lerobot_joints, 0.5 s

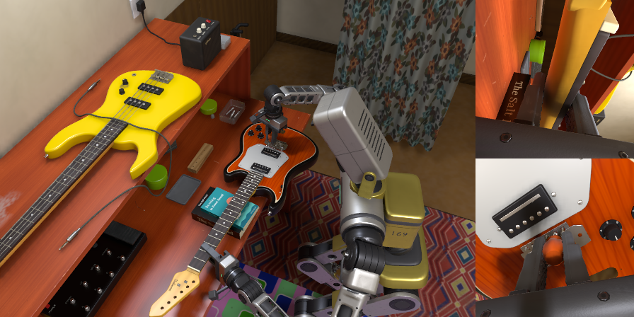R joints 43 79 -27 115 -89 106 159, 357 -376 98, 2 5 -100, 80 -60 -2, 17. L joints 17 51 -34 114 -136 6 94, 518 145 85, 78 -63 -1, -3 -5 100, 22. Torso joints 221. Base. Camera 263 916 1368, 12 -67 -73, -99 -15 -3
{"right_j1.pos": 43.0, "right_j2.pos": 78.6, "right_j3.pos": -27.5, "right_j4.pos": 114.9, "right_j5.pos": -88.9, "right_j6.pos": 105.5, "right_j7.pos": 159.2, "right_grip.pos": 16, "left_j1.pos": 17.5, "left_j2.pos": 51.1, "left_j3.pos": -33.8, "left_j4.pos": 114.0, "left_j5.pos": -135.8, "left_j6.pos": 6.2, "left_j7.pos": 94.4, "left_grip.pos": 20, "t1.pos": 221.1, "forward.pos": 0.0, "left.pos": 0.0, "turn_left.pos": 0.0}

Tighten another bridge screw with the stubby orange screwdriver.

{"right_j1.pos": 42.9, "right_j2.pos": 78.8, "right_j3.pos": -26.8, "right_j4.pos": 115.3, "right_j5.pos": -88.4, "right_j6.pos": 106.2, "right_j7.pos": 91.6, "right_grip.pos": 9, "left_j1.pos": 17.3, "left_j2.pos": 51.1, "left_j3.pos": -34.1, "left_j4.pos": 113.6, "left_j5.pos": -135.8, "left_j6.pos": 5.6, "left_j7.pos": 94.4, "left_grip.pos": 0, "t1.pos": 220.9, "forward.pos": -0.2, "left.pos": -0.1, "turn_left.pos": 0.0}
